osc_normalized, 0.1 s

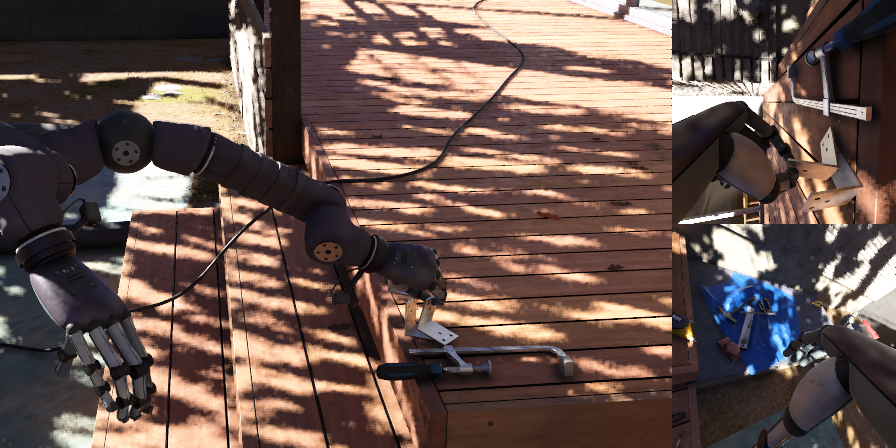R 674 59 394, 0 0 -100, 100 0 0, 114, tips 15 -24 137, 21 109 141, 4 109 141, -13 110 136, -28 111 118. L 630 833 227, -5 75 -66, -98 -18 -12, 0, tips 15 -34 138, 19 -45 140, 7 -37 66, -9 -36 58, -23 -35 52. Camera 1505 -597 942, -57 75 -33, 79 61 1

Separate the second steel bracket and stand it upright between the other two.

[0.000, 0.000, 0.000, 0.000, 0.000, 0.000, -1.00, 0.000, 0.000, 0.000, 0.000, 0.000, 0.000, 0.000, 0.000, 0.000, 0.000, 0.000, 0.000, 0.000, 0.000, 0.000, -0.021, 0.081, 0.015, -0.003, -0.025, 0.000, 0.99, 0.000, 0.000, 0.000, 0.000, 0.000, 0.000, 0.000, 0.000, 0.000, 0.000, 0.000, 0.000, 0.000, 0.000, 0.000]
